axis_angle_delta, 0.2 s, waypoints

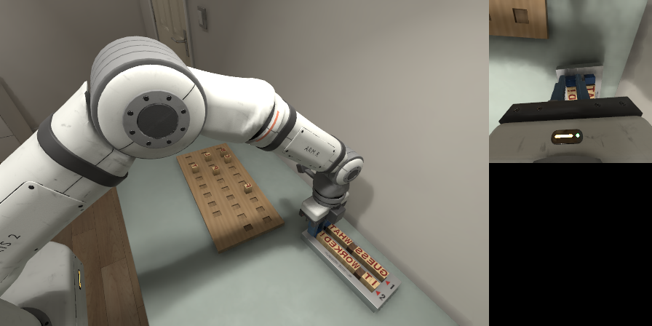R 708 -48 887, 1 0 -100, 100 9 1, 19. Base. Camera 360 -267 1417, 39 65 -65, 87 -50 1

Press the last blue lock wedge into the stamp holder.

position: 0.0 0.0 -0.4; gripper: 0.9
base: 0.0 0.0 0.0
